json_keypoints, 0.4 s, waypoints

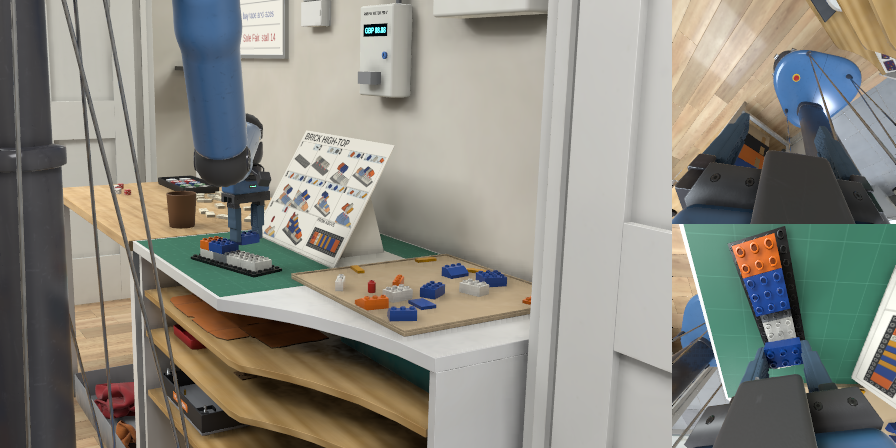R 519 -15 75, 0 -1 -100, 93 -37 0, 46. L 134 225 100, -9 -1 -100, 0 -100 1, 94. Base. Camera -1000 -957 451, 88 42 -19, 43 -90 1
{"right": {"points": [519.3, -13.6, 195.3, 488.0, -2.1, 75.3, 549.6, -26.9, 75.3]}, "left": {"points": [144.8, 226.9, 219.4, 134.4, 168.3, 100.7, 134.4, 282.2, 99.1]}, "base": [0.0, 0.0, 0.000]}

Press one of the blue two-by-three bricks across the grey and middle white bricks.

{"right": {"points": [525.9, 15.5, 177.9, 498.3, 25.0, 58.1, 552.0, 6.3, 57.7]}, "left": {"points": [144.9, 226.7, 219.4, 134.3, 168.5, 100.5, 134.2, 282.5, 99.3]}, "base": [0.1, -0.1, 0.000]}
